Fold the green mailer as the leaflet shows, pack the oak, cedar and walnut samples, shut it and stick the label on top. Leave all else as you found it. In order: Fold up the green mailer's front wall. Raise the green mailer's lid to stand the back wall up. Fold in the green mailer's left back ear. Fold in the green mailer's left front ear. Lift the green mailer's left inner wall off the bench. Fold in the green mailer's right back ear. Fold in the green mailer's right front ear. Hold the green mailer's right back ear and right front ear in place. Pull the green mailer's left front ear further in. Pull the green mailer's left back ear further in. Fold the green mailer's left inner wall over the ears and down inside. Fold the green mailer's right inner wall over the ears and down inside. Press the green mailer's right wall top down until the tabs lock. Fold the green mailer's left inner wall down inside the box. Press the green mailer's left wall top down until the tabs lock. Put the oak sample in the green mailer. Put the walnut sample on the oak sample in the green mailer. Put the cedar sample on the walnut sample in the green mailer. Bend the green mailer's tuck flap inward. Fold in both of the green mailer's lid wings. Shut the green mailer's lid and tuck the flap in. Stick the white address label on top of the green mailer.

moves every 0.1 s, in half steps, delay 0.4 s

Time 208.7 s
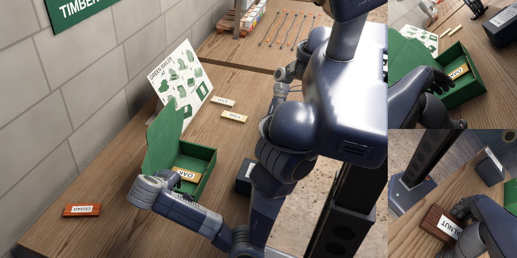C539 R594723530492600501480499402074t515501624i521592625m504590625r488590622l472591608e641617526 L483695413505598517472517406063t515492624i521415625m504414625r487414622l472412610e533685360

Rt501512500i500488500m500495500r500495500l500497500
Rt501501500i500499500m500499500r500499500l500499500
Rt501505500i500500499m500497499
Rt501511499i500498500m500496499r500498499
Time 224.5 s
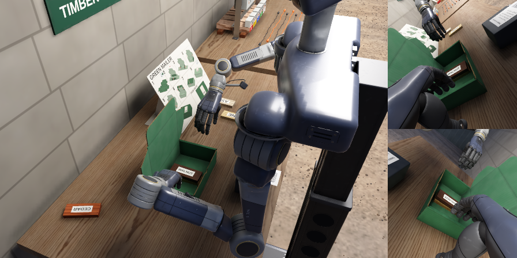C539 R517695500492598485456483412078t515500624i521593625m504594625r487593621l472595607e601628548 L483695412504598517472517406063t515492624i521415625m504414625r487414622l472412610e534687371

R516500490500502500500 L511500492e509496491 B507498503
R513498492 L511500492500502498500e507498493 B506499502
R511498494 L509500493e503498492 B504499501
R507498495 L507500495e503500494 B503499501
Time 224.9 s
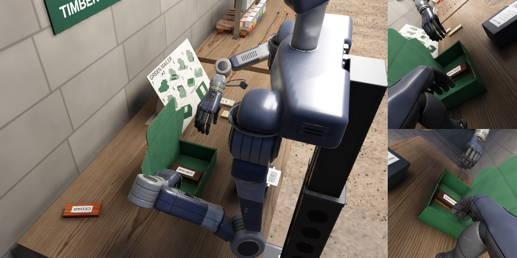C539 R517695500492598484456483412078t515500624i521593625m504594625r487593621l472595607e600627550 L483695413504599517472517406063t515492624i521415625m504414625r487414622l472412610e534687371

Le503500496
hold
hold
hold
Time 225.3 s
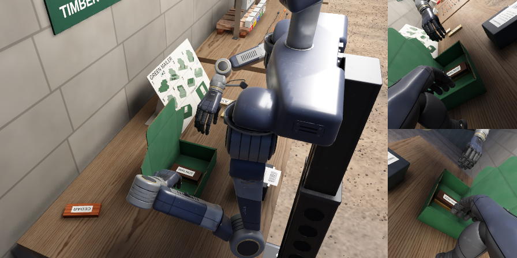C539 R517695500492598484456483412078t515500624i521593625m504594625r487593621l472595607e600626551 L483695413505598517472517406063t515492624i521415625m504414625r487414622l472412610e534686371

L480500458488496510500t500506500i500494500m500494500r500493500l500494498
L453500426477492521500t500513500i500488500m500487500r500487500l500489496
L422502441479490519500i500488500l500490496
L400504479488488512500
L387502509495488505500
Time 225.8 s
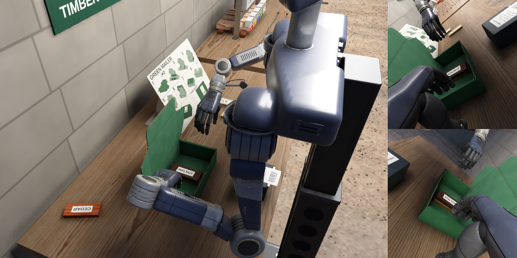C539 R517695500492598484456483412078t515500624i521593625m504594625r487593621l472595607e600626552 L483695412505598517472517406063t515492624i521415625m504414625r487414622l472412610e534686371

L385502525497488504500
L388502531500488502500e404458477
L390504532502488502500e408456490
L390504532502488502500
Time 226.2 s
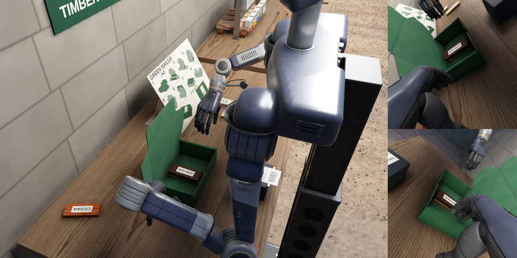C539 R517695499492598484456483412078t515500624i521593625m504594625r487593621l472595607e600626552 L467696401493600503478501403088t515505624i521402626m504402625r487402622l472402606e524681356

L390504532502488502500
L390504532502486500500
L388504531500486500500
L388504533500488502500
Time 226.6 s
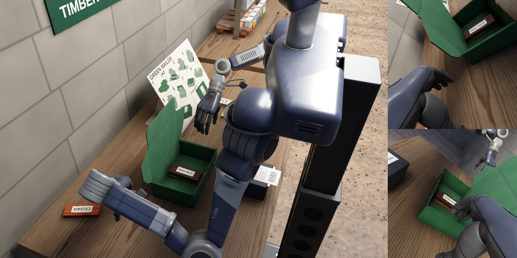C539 R516695500492598484456483412078t515500624i521593625m504594625r487593621l472595607e600626552 L445696406492600501485499401089t515505624i521401625m504402625r487401622l472401605e503672350

L398504531500490502500e428444548
L438502519500492502500
hold
hold
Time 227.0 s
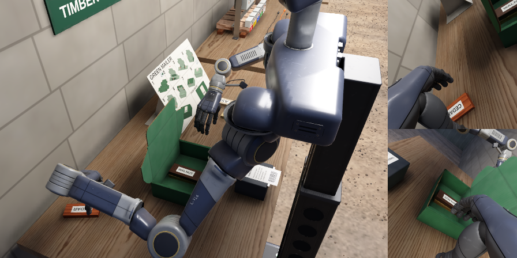C539 R517695499492598484456483412078t515500624i521593625m504594625r487593621l472595607e600626551 L417697414492600500495500400089t515505624i521401625m504402625r487401622l472401605e484662356

hold
hold
hold
L499534506t500494500i500505500m500505500r500504500l500504502
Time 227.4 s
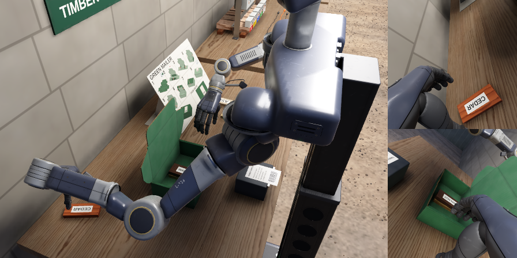C539 R516695500492598484456483412078t515500624i521593625m504594625r487593621l472595607e600626551 L402697419492600499501499400089t515505624i521401625m504402625r487401622l472401605e474654363

L500564512
L502576512t500494500i500504500m500505500r500504500l500504502
L502572510m500501500r500503500
L501562506t500492501i500504500m500503500
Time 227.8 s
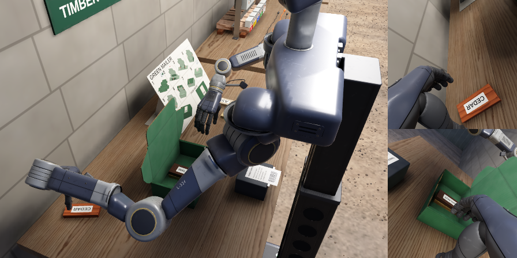C539 R517695499492598484456483412078t515500624i521593625m504594625r487593621l472595607e600626551 L403697418491600500501500400089t515505624i521401625m504402625r487401622l472401605e474654363

L502550502t500499500i500502500m500501500l500501500
L502542500t500501500m500501500
L502536500
L502520498
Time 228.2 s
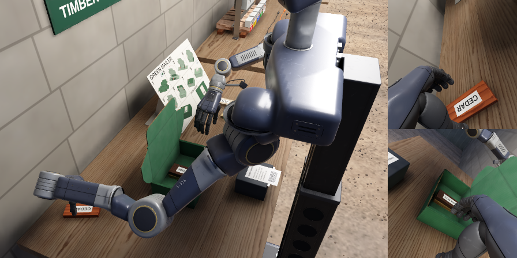C539 R517695500492598484456483412078t515500624i521593625m504594625r487593621l472595607e600626551 L403712421491600500501500400077t515499624i521406626m504407625r487406622l472405607e475658368

hold
hold
hold
Lt500492500i500508500m500508500r500508500l500514502
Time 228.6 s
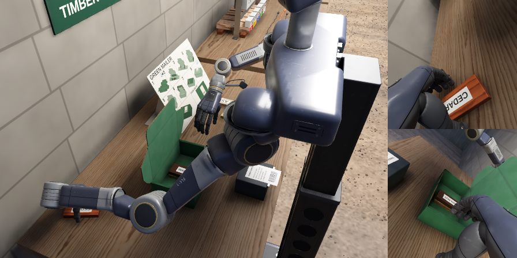C539 R517695500492598484456483412078t515500624i521593625m504594625r487593621l472595607e600626551 L402723422491600500501500400074t515497624i521409626m504408625r487407622l472407607e475659371

Lt500488500i500512500m500512500r500511500l500518502
Lt500488500m500512500r500511500l500515501
Lt500489500i500512500m500512500r500512500l500505500
Lt500490500i500512500m500510500r500511500l500503500
Lt500496500i500512500m499500500r500505500
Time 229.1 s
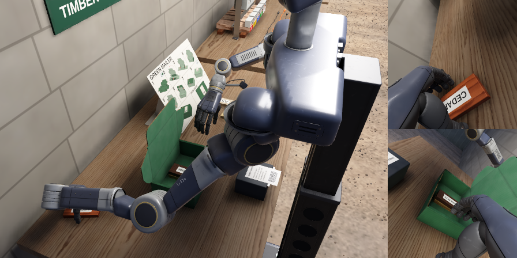C539 R517695500492598484456483412078t515500624i521593625m504594625r487593621l472595607e600626551 L402723422491600500501500400074t515498624i521408625m504408625r487408622l472407607e475660372

Li500499500m500500499r500501499l500499500
Lt500490499i500498500m500501499
Lt501485497i500501499m500503499r501502499
Lt501487498r501502500
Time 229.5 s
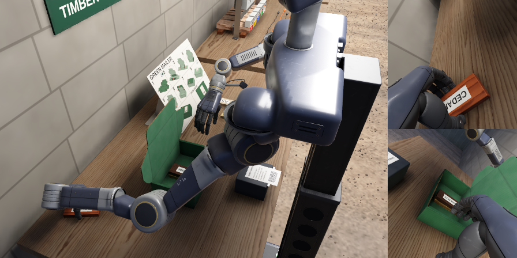C539 R517695500492598484456483412078t515500624i521593625m504594625r487593621l472595607e600626551 L402723422491600500501500400048t515485625i521421626m504423626r487424622l472424609e475660372

Lt500485497i500507499m500508499l500503500
Lt499486498
hold
hold
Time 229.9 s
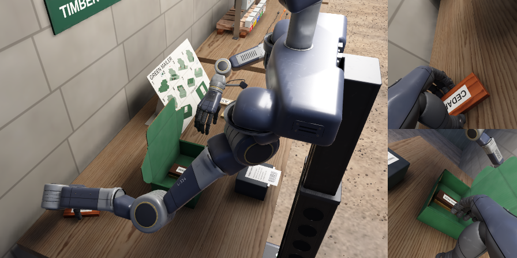C539 R517695500492598484456483412078t515500624i521593625m504594625r487593621l472595607e600626551 L402723422491600500501500400046t515483625i521421625m504422625r487423621l472424609e475659372

hold
hold
hold
hold
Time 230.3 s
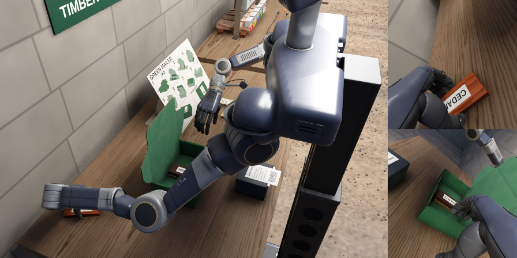C539 R517695500492598484456483412078t515500624i521593625m504594625r487593621l472595607e600626551 L402723422491600500501500400045t516483624i521422625m503423625r488423622l472426609e475659372

L503462494e499490482
L504422488t498486498m501507499
L502400486
L508400487
L529412484500502500500
L554430478500506498500
L585460471500510498500e548528451
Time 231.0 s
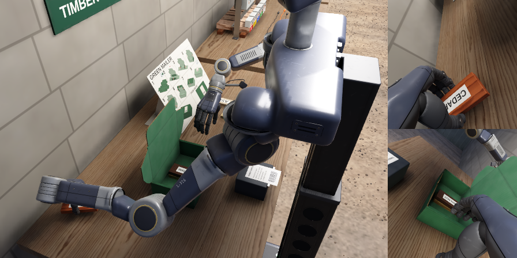C539 R517695500492598484456483412078t515500624i521593625m504594625r487593621l472595607e600626551 L403713420491600500501500400045t515483625i521422625m504423626r488423622l472426609e475658368

L610486466500512500500e570544450
L621498464500512498500e585552459
L623500464500512498500e587550471
L623502466500514498500e592548482
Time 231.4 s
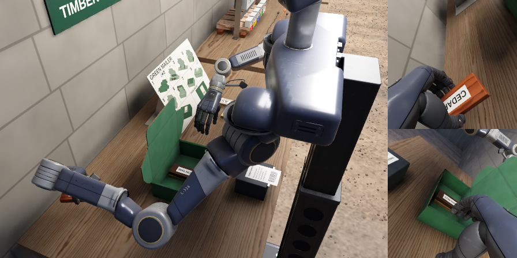C539 R517695500492598484456483412078t515500624i521593625m504594625r487593621l472595607e600626551 L410695417491600500498500400045t515483625i521423625m504423626r488423622l472426609e478658360

L623504466500514498500e594546494
L622502468500514498500e598544505
L622502472500514498500e600542519
L623502489500514498500e597542541
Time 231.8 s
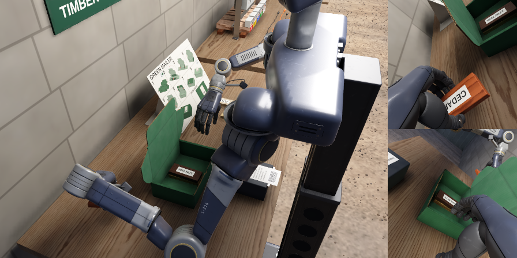C539 R517695499492598484456483412078t515500624i521593625m504594625r487593621l472595607e600626551 L433694410491600501491500400045t515483625i521423625m504423626r488423622l472426609e496668351

L620502512500514498500
L599502552498514498500
L575500589498512498500e536522568
L554500609500510498500e501504518
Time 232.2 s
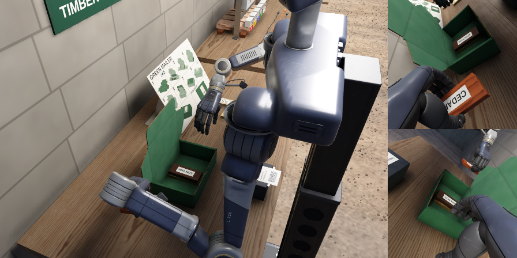C539 R517695499492598484456483412078t515500624i521593625m504594625r487593621l472595607e600626552 L462695403490600502480500402045t515483625i521423625m504423626r488423622l472426609e518678352

L539500615500508498500e468494483
L531502614500508498500e435488474
L529500614502508500500e405480471
L527500613502506500500e378468477
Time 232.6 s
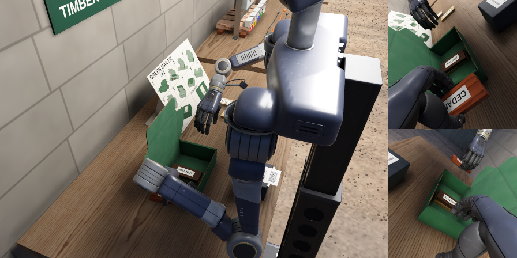C539 R517695500492598484456483412078t515500624i521593625m504594625r487593621l472595607e600626552 L481695416491600502471500404045t515483625i521423625m504423626r488423622l472426609e532686367

L527502613504506501500e381468508
L522524592504504501500e437486529
L515556561502502500500
L508570530
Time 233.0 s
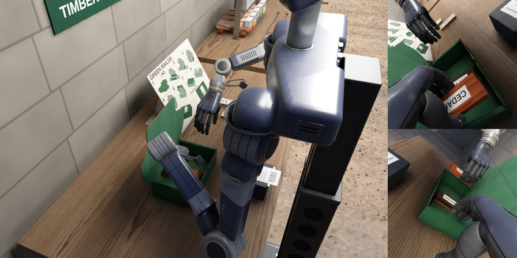C539 R517695500492598484456483412078t515500624i521593625m504594625r487593621l472595607e600626552 L488695441492600502466499406045t515483625i521423625m504423626r488423622l472426609e519683362

L503570509
L500554498t500485497i501505500m500507498r499502500
L499536496502500500500
L500518498
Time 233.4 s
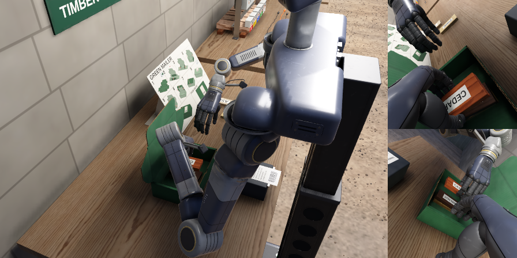C539 R517695500492598484456483412078t515500624i521593625m504594625r487593621l472595607e600626552 L492701458492600502463499407045t515483625i521423625m504423626r488423622l472426609e504679366

hold
hold
hold
hold
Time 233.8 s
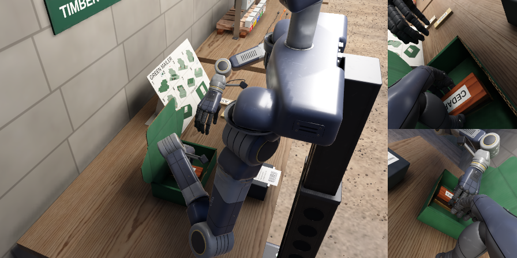C539 R517695500492598484456483412078t515500624i521593625m504594625r487593621l472595607e600626552 L492713459492600503463500407045t515483624i522422625m504423626r487423622l472426609e511682366

hold
L501500496
hold
L501498496
hold
Li499505499r501503499
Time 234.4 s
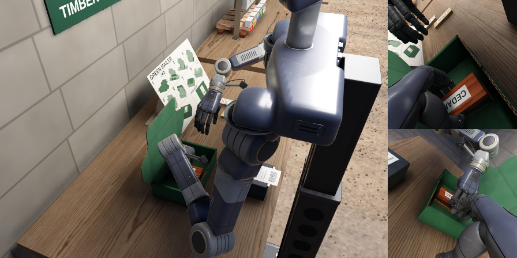C539 R517695500492598484456483412078t515500624i521593625m504594625r487593621l472595607e600626552 L492714459492600503463500407045t515483624i522422626m504423626r487423622l472426609e511682366

Lt500487498m500506498
Lt500495500i500502500m500503500r500501500
Lt500501500i501499500m500499500r499499500l500499500
L502498498t500502500i501498500m500498500r499497500l500498500
Lt500502500i500497500m500497500r500496500l500496500
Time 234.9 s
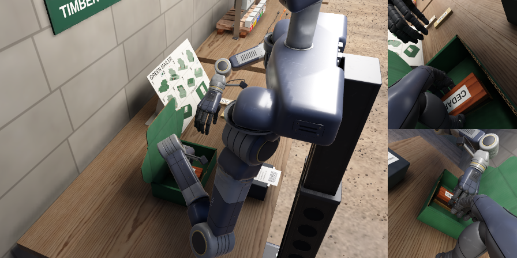C539 R517695500492598484456483412078t515500624i521593625m504594625r487593621l472595607e600626552 L492714459492600503463500407045t515483624i521422625m504423625r487424622l472426609e511682365

Lt500503500i500496500m500496500r500495500l500495500
Lt500510500i500490500m500490500r500490500l500486500
Lt500516500i500484500m500484500r500484500l500483498
Li499488500r501487500
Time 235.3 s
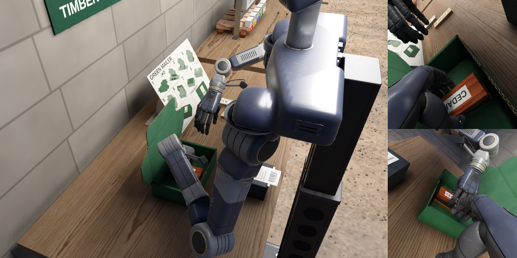C539 R517695500492598484456483412078t515500624i521593625m504594625r487593621l472595607e600626552 L492714459492600503463500407049t515485625i522421625m504422626r487422622l472426609e511682365

Ll500492497
hold
hold
L500496498
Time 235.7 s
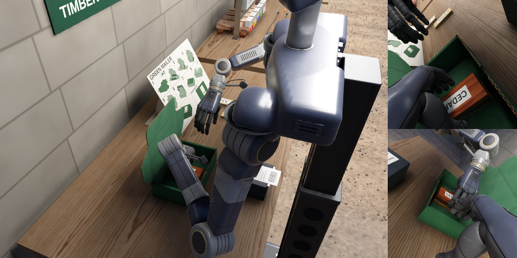C539 R517695500492598484456483412078t515500624i521593625m504594625r487593621l472595607e600626552 L492714459492600503463500407069t515495625i522410626m504411626r487411622l472411609e511682365

L500470498
L502436498
L502416498
L502416498
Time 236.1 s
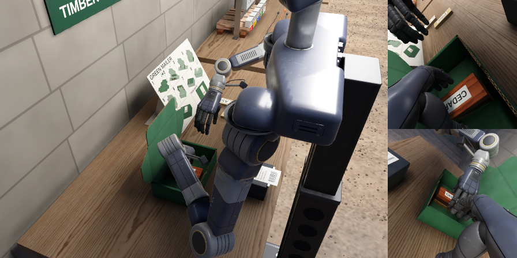C539 R517695500492598484456483412078t515500624i521593625m504594625r487593621l472595607e600626552 L492714459492600503463500407083t515502625i521405626m504404626r488404622l472403606e511682365

L502444498
L500478498
hold
hold
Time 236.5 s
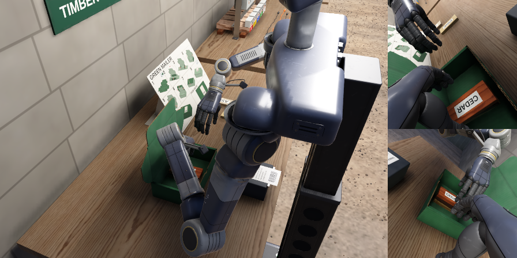C539 R517695500492598484456483412078t515500624i521593625m504594625r487593621l472595607e600626552 L492702459492600503463500407083t515502625i521404626m504404626r488404622l472403606e505680367

hold
hold
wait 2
L500500498
hold
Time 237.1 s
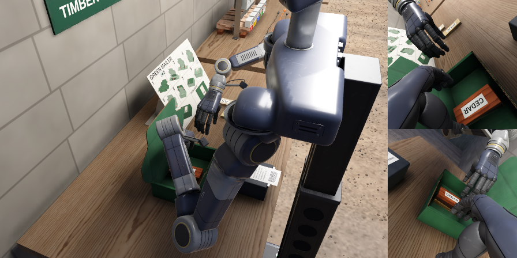C539 R517695500492598484456483412078t515500624i521593625m504594625r487593621l472595607e600626552 L492695459492600503463500407083t515502625i521404626m504404626r488404622l472403606e500678368

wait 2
R500498498 L498500498
R496498499 L496500499 B498500500
R491500503 L492498501 B495500500
R490500502 L490498502 B492500501
R488498502 L487498504 B491499501
R483498505 L485498506 B489499501
R479498507 L479500507 B487499501
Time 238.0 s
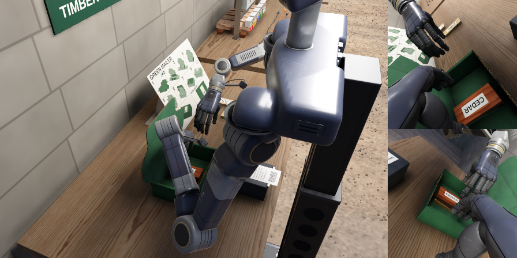C539 R516695500492598484456483412078t515500624i521593625m504594625r487593621l472595607e600626552 L492695459492600503463500407083t515502625i521404626m504404626r488404622l472403606e500678368

R476498509 L476500509 B486500501
R476500509 L476500509 B486500501
R474500508e474500508 L472500508500502500500 B485499501
R472498508500502500500 L472498508 B484499501
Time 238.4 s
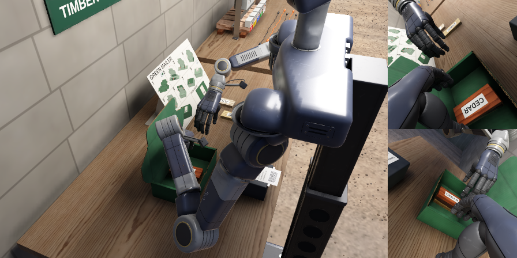C539 R517695500492598484456482412078t515500624i521593625m504594625r487593621l472595607e600628551 L492695459492600503463500407083t515502625i521404626m504404626r488404622l472403606e501677368

R474498510 L472498510 B484499501
R476500509 L474498510 B485500501
R476498509 L474500508 B485499501
R476498509 L477500507502500500500 B486499501
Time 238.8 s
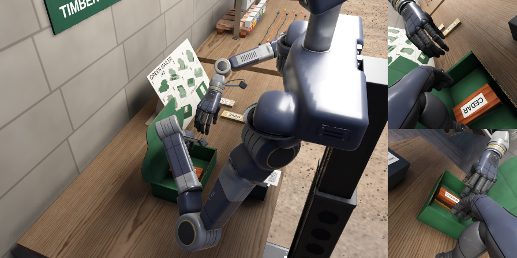C539 R517695500492598484456483412078t515500624i521593625m504594625r487593621l472595607e600629551 L492695459492600503463500407083t515502625i521404626m504404626r488404622l472403606e503675367

R479500507 L479498507 B487499501
R481500505e477496505 L481498507 B489500500
R483498503e483498503 L483500505 B490500500
R487498504e488500502 L487500504 B492500500
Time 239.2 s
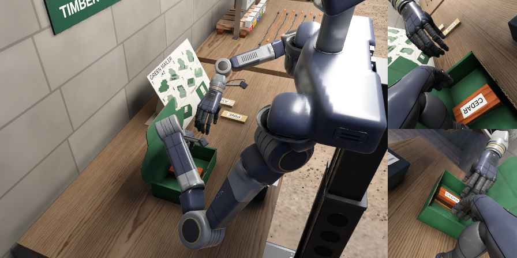C539 R517695500492598484456482412078t515500624i521593625m504594625r487593621l472595607e601630549 L492695459492600503463500407083t515502625i521404626m504404626r488404622l472403606e505672366

R490500502 L490500500 B494500501
L494498499 B497500501
R498498498 L498498500
hold
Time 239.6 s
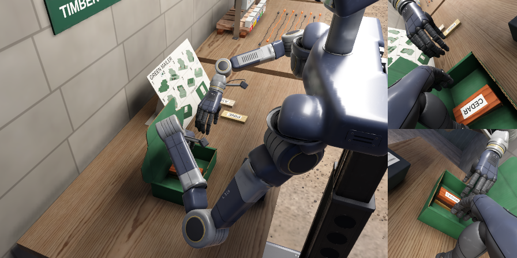C539 R517695500492598484456482412078t515500624i521593625m504594625r487593621l472595607e602630548 L492695459492600503463500407083t515502625i521404626m504404626r488404622l472403606e507670366

hold
hold
hold
hold
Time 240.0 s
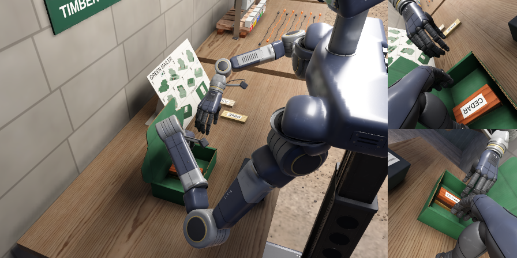C539 R517695499492598484456482412078t515500624i521593625m504594625r487593621l472595607e602630548 L492695459492600503463500407083t515502625i521404626m504404626r488404622l472403606e508670366

Re505528493
Re513560482
Re512574474
Re509574469
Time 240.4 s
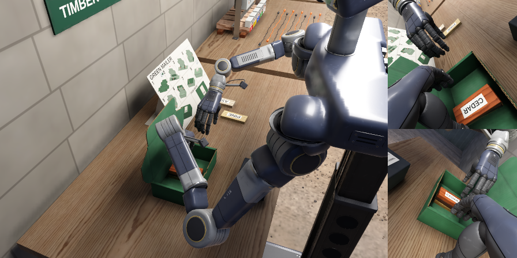C539 R517695499492598484456482412078t515500624i521593625m504594625r487593621l472595607e602630548 L492695459492600503463500407083t515502625i521404626m504404626r488404622l472403606e508670366

Re505574464
Re500572460
Re495570457
Re491568452
